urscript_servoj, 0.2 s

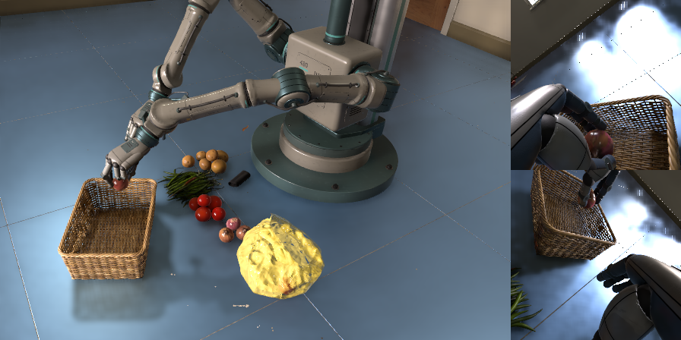R joints 144 21 1 108 -23 -1 -6, 576 -246 134, 0 0 -100, 98 20 0, 93, tips 15 -10 122, 21 103 119, 4 105 123, -13 105 119, -28 101 98. L joints 104 -15 37 38 94 42 -125, 751 -93 164, 17 -9 -98, -98 -2 -17, 33, tips 15 -20 122, 24 -64 123, 7 -72 123, -8 -29 64, -17 -31 57. Torso joints 21. Camera 1103 843 926, -54 -59 -60, -77 64 7
servoj([2.5213, 0.3711, 0.0088, 1.8929, -0.3936, -0.0183, -0.1097]) # right
rq_move(0) # right
set_thumb([0.015, -0.010, 0.122]) # right
set_index([0.021, 0.103, 0.119]) # right
set_middle([0.004, 0.105, 0.123]) # right
set_ring([-0.013, 0.105, 0.119]) # right
set_little([-0.028, 0.101, 0.098]) # right
servoj([1.8160, -0.2624, 0.6415, 0.6694, 1.6374, 0.7313, -2.1880]) # left
rq_move(164) # left
set_thumb([0.015, -0.020, 0.122]) # left
set_index([0.024, -0.064, 0.123]) # left
set_middle([0.007, -0.072, 0.123]) # left
set_ring([-0.008, -0.029, 0.064]) # left
set_little([-0.017, -0.031, 0.057]) # left
set_torso([0.021])

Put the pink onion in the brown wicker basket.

servoj([1.7934, -0.2628, 0.6391, 0.6650, 1.6329, 0.7242, -2.1809]) # left
rq_move(204) # left
set_thumb([0.016, -0.034, 0.119]) # left
set_index([0.023, -0.060, 0.122]) # left
set_middle([0.006, -0.063, 0.121]) # left
set_ring([-0.008, -0.029, 0.063]) # left
set_little([-0.016, -0.031, 0.058]) # left
